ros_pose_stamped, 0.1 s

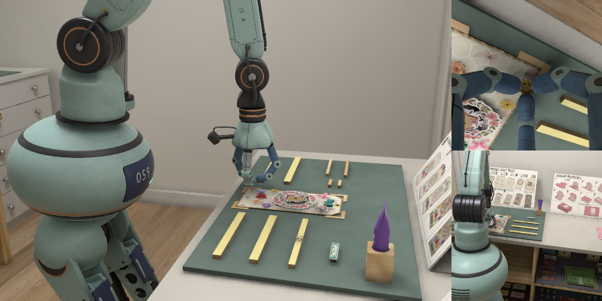R 337 55 32, 1 0 -100, 5 100 0, 13, tips 0 -15 132, 13 7 133, -12 7 133. Base. Camera 588 -985 446, -28 91 -30, 96 28 -2
pose: {position: {x: 0.3367, y: 0.0549, z: 0.0320}, orientation: {x: 0.023, y: 1.000, z: 0.001, w: 0.005}}
gripper: {position: 0.0134}
thumb: {thumb_x: 0.0000, thumb_y: -0.0152, thumb_z: 0.1323}
index: {index_x: 0.0131, index_y: 0.0067, index_z: 0.1325}
middle: {middle_x: -0.0125, middle_y: 0.0068, middle_z: 0.1329}
base: {forward: 0.0000, left: 0.0000, turn_left: 0.000}

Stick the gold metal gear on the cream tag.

pose: {position: {x: 0.3343, y: 0.0514, z: 0.0270}, orientation: {x: 0.023, y: 1.000, z: -0.001, w: 0.003}}
gripper: {position: 0.0000}
thumb: {thumb_x: 0.0000, thumb_y: -0.0137, thumb_z: 0.1313}
index: {index_x: 0.0104, index_y: 0.0056, index_z: 0.1310}
middle: {middle_x: -0.0084, middle_y: 0.0044, middle_z: 0.1302}
base: {forward: -0.0001, left: 0.0001, turn_left: 0.000}
